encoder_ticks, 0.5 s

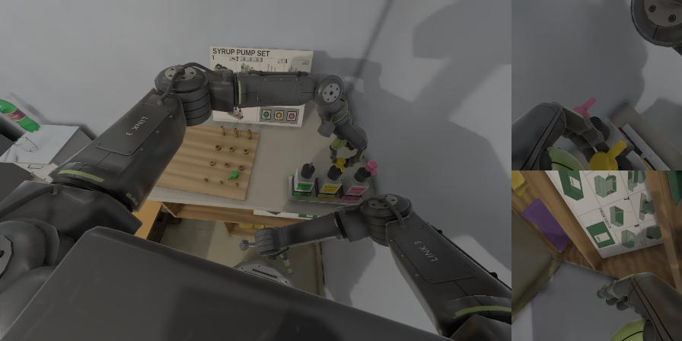R joints 55 2 -126 91 -136 94 -83, 241 -77 687, -36 -56 -75, 91 -4 -40, 96, tips 15 -12 123, 21 106 124, 4 106 125, -13 107 122, -28 104 102. L joints 86 6 -94 71 110 -52 -32, 474 -130 983, -6 -2 -100, 0 100 -2, 18, tips 15 -30 124, 24 -64 125, 6 -63 125, -10 -43 56, -22 -41 51. Torso joints 469. Base. Head 16 56. Camera 91 19 1425, 53 15 -83, 28 -96 0
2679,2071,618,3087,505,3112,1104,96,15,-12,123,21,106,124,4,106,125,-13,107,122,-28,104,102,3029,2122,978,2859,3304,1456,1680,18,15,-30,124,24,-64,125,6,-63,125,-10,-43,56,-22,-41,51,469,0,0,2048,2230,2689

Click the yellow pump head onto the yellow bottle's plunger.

2679,2071,618,3087,505,3112,1103,96,15,-12,123,21,106,124,4,106,125,-13,107,122,-28,104,102,3029,2123,976,2866,3299,1458,1680,4,15,-35,123,23,-60,125,6,-61,125,-10,-43,58,-21,-41,52,469,0,0,2048,2231,2689
